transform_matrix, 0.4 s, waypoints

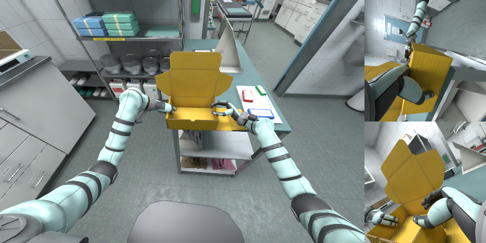R 555 -85 937, -7 99 -14, 99 9 13, 27, tips 16 20 104, 18 61 105, 5 59 105. L 556 124 893, 50 -12 -86, 0 99 -14, 4, tips 13 -29 104, 17 -45 104, 4 -46 103. Base. Camera 148 10 1344, 62 8 -78, 11 -99 -2
right matrix: -0.138 0.988 -0.072 0.555 0.133 0.090 0.987 -0.085 0.981 0.127 -0.144 0.937; gripper: 0.027; thumb: 0.016 0.020 0.104; index: 0.018 0.061 0.105; middle: 0.005 0.059 0.105
left matrix: -0.868 -0.001 0.497 0.556 -0.069 0.991 -0.117 0.124 -0.492 -0.136 -0.860 0.893; gripper: 0.004; thumb: 0.013 -0.029 0.104; index: 0.017 -0.045 0.104; middle: 0.004 -0.046 0.103
base: 0.000 0.000 0.000

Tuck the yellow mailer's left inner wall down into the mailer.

right matrix: -0.129 0.989 -0.073 0.555 0.128 0.090 0.988 -0.085 0.983 0.118 -0.138 0.933; gripper: 0.030; thumb: 0.013 0.018 0.104; middle: 0.003 0.060 0.105
left matrix: -0.863 -0.073 0.500 0.559 -0.067 0.997 0.030 0.123 -0.501 -0.007 -0.865 0.880; gripper: 0.001; thumb: 0.017 -0.061 0.086; index: 0.016 -0.027 0.094; middle: 0.004 -0.038 0.099
